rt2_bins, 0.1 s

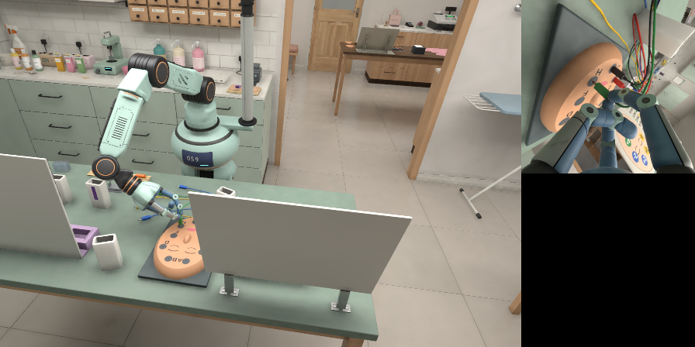R 578 89 83, 2 80 -60, 2 60 80, 14, tips 0 28 102, 8 4 143, -7 4 143. Base. Camera 1332 417 755, -84 -8 -54, -12 99 4

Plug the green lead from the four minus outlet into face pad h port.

0 127 128 126 128 128 128 255 128 128 128 128 128 128 128 128 128 128 128 128
